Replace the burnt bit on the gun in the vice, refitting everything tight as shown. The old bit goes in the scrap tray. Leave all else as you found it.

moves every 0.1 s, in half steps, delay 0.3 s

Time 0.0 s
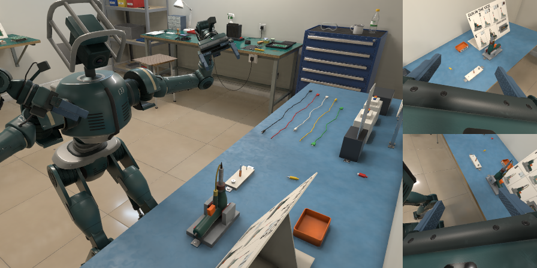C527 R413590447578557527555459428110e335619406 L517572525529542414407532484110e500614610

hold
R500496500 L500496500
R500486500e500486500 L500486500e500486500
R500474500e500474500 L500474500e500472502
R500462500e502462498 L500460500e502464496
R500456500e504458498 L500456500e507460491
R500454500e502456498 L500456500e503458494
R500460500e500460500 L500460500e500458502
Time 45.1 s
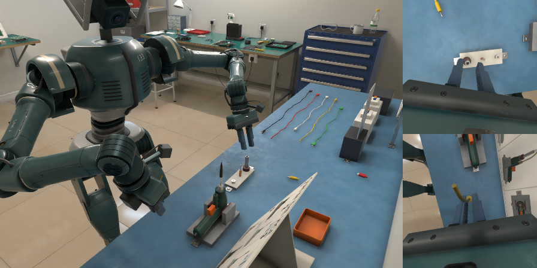C527 R474622386525591534581500441011e391596385 L540638489520594472419500441026e532583579

L463452408
L462456404
L462456404
L461458406
L461456406498500502500
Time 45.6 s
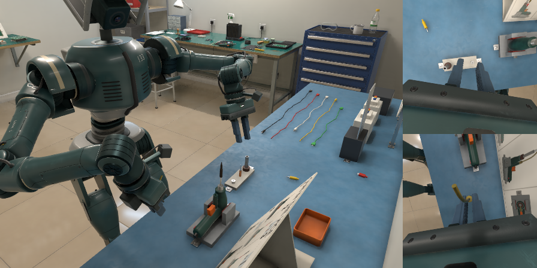C527 R474622386525591534581500441011e391596385 L532622469520594473419500441026e540582558

L460458403
L456464405
L453480413
L453496425
L463520448
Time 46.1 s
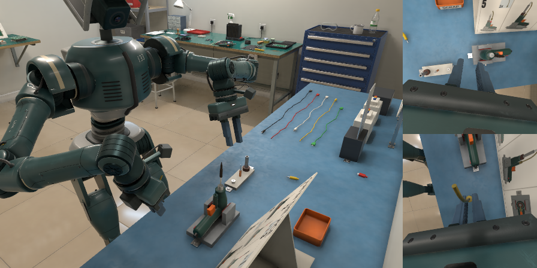C527 R474622386525591534581500441011e391596385 L522611443520594472419500441026e540579527

L479538470
L491548487
L498546496500500500500
L500528500
L500510502
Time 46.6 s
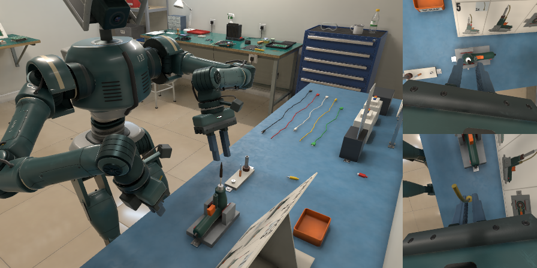C527 R474622386525591534581500441011e391596385 L513614428520594472419500441026e534579509

hold
hold
L502512500500500500494
L502524500
L500526500
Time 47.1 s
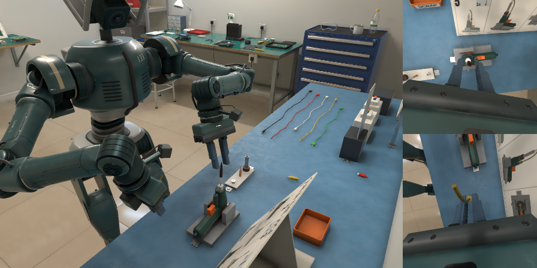C527 R474622386525591534581500441011e391596385 L513619428520594472419500441026e534582509

L500520500
L500510500
hold
hold
L500500500500500500480
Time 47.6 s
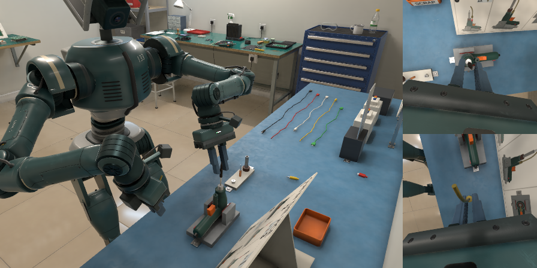C527 R474622386525591534581500441011e391596385 L513624428520594472419500441020e534584510

hold
hold
hold
hold
hold
L500492500
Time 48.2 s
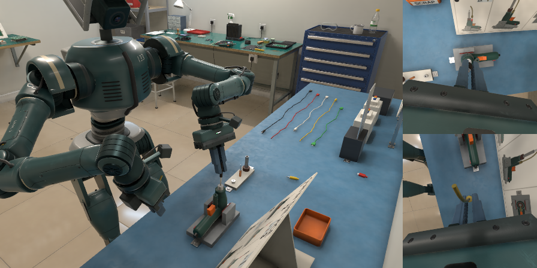C527 R474622386525591534581500441011e391596385 L513624428520594472419500441007e534584510

L500480500
L500470500
L500468502
L506462501
L516454502
L530466505496500498500
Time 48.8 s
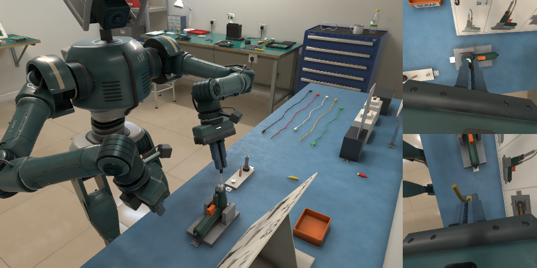C527 R474622386525591534581500441011e391596385 L513620428520594472419500441007e534583509

L548494505489502493500
L568520505485502490500
L586538507483502488500
L594546508481502488500
L597550510481502486500
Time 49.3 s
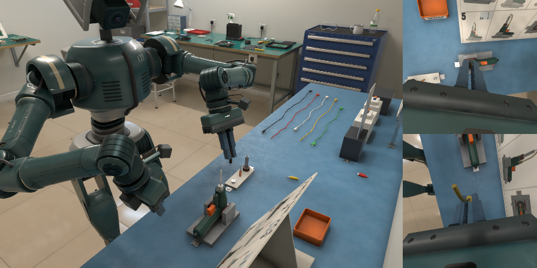C527 R474622386525591534581500441011e391596385 L521614429523592467419500442007e536579512

L599550510481502486500
L599548510481504486500
L598548508481504486500e503522551
L592548501479502486500e500522542
L585550495481502488500
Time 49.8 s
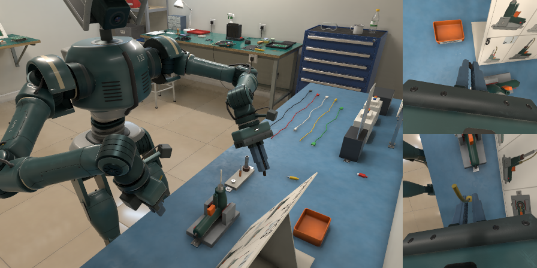C527 R474622386525591534581500441011e391596385 L547626431532582452417500444007e539587529

L572552485489502493500
L557552474
L546552463
L536548460
L526542460
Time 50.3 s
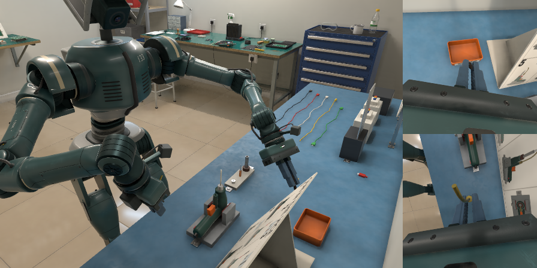C527 R474622386525591534581500441011e391596385 L569639430538571441416500446007e539593537

L515530471
hold
L498502496
L498498498
hold
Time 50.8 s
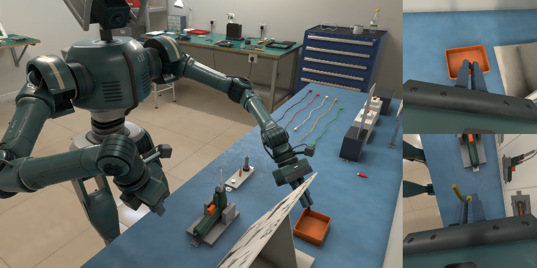C527 R474622386525591534581500441011e391596385 L577650421539571441416500446007e536598525

L503506492
L510518483
L515528473
L519534470
L517534474500500500500
L512528483
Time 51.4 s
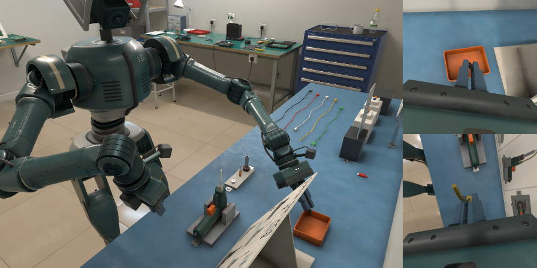C527 R474622386525591534581500441011e391596385 L578651419539571441416500445007e534599522

L507522491
L505522494
L502522496
L500522498
L500516500500500500519
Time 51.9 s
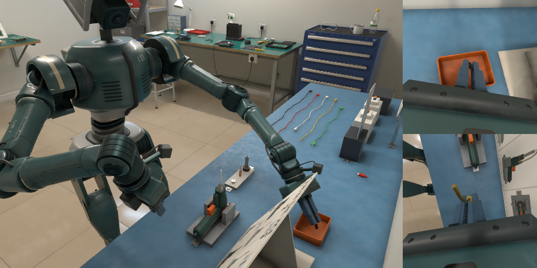C527 R474622386525591534581500441011e391596385 L583659413539570441416500445007e529601511

hold
L500504500
hold
hold
hold
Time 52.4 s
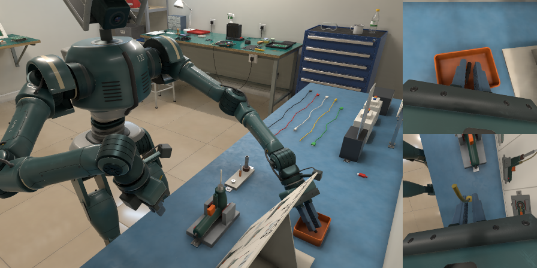C527 R474622386525591534581500441011e391596385 L583663413539570440416500445020e527603509

hold
hold
L497480506
L493460513
L490446517
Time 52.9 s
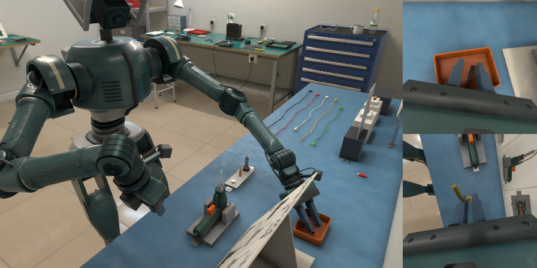C527 R474622386525591534581500441011e391596385 L583663413539570441416500445026e527603509

L488444521
L483444524
L479448532
L472456541504500502500e523474553
L464464553510498505500
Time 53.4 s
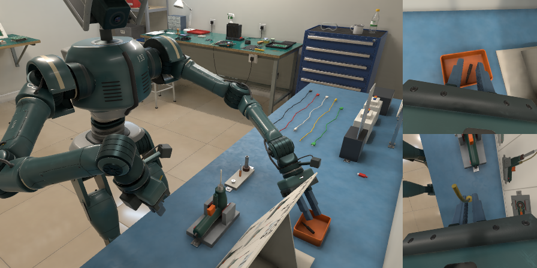C527 R474622386525591534581500441011e391596385 L580653416539571441416500445026e533600517

L453474566513498509500
L444482577513498511500
L439484584515498512500
L439486586515498510500
L439486584515498510500e506474563
